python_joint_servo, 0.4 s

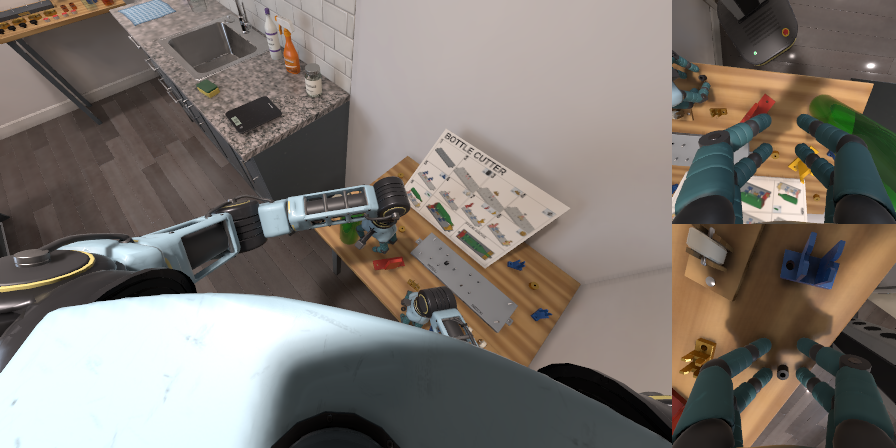R joints -26 16 -18 101 6 -71 -153, 238 -208 15, 0 0 -100, -99 10 0, 26, tips 19 -21 131, 19 21 131, -19 21 131, -19 -21 131. L joints 41 6 -71 88 -140 96 130, 383 -39 199, 1 1 -100, 51 86 1, 26, tips 18 21 131, 19 -21 131, -19 -21 131, -19 20 131. Torso joints 944. Base. Camera 114 13 804, 44 10 -89, 22 -98 0
right.servo_j([-0.459, 0.283, -0.312, 1.760, 0.107, -1.241, -2.669])
right.gripper.move(0.026)
right.move_thumb(0.019, -0.021, 0.131)
right.move_index(0.019, 0.021, 0.131)
right.move_middle(-0.019, 0.021, 0.131)
right.move_ring(-0.019, -0.021, 0.131)
left.servo_j([0.717, 0.112, -1.242, 1.528, -2.441, 1.672, 2.261])
left.gripper.move(0.026)
left.move_thumb(0.018, 0.021, 0.131)
left.move_index(0.019, -0.021, 0.131)
left.move_middle(-0.019, -0.021, 0.131)
left.move_ring(-0.019, 0.020, 0.131)
torso.move(0.944)
base.move(0.000, 0.000, 0.000)

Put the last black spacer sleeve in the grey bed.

right.servo_j([-0.459, 0.283, -0.312, 1.759, 0.106, -1.239, -2.669])
right.gripper.move(0.013)
right.move_thumb(0.019, -0.017, 0.131)
right.move_index(0.019, 0.014, 0.131)
right.move_middle(-0.019, 0.014, 0.131)
right.move_ring(-0.019, -0.014, 0.131)
left.move_thumb(0.018, 0.021, 0.132)
left.move_middle(-0.019, -0.022, 0.131)
left.move_ring(-0.019, 0.021, 0.131)
